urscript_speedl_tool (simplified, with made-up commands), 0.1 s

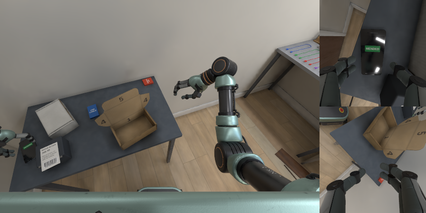R 103 528 441, -59 80 12, -78 -61 16, 32, tips 0 -25 145, 12 24 146, -12 23 147. L -693 686 232, 1 100 0, 76 0 66, 78, tips 0 49 146, 12 -47 147, -12 -47 147. Base. Head 0 55. Camera 1523, 0 82 57, 100 0 0

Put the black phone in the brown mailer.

right: speedl(in_tool([0.000, 0.000, 0.000, 0.00, 0.00, 0.00]), a=5)
right: rq_move(190)
right: set_thumb([0.000, 0.000, 0.000])
right: set_index([0.000, 0.000, 0.000])
right: set_middle([0.000, 0.000, 0.000])
left: speedl(in_tool([-0.001, 0.003, 0.094, -0.01, -0.01, -0.04]), a=5)
left: rq_move(88)
left: set_thumb([0.000, 0.000, 0.000])
left: set_index([0.000, 0.000, 0.000])
left: set_middle([0.000, 0.000, 0.000])
set_base([0.000, 0.000, 0.00])
set_head([0.00, 0.00])
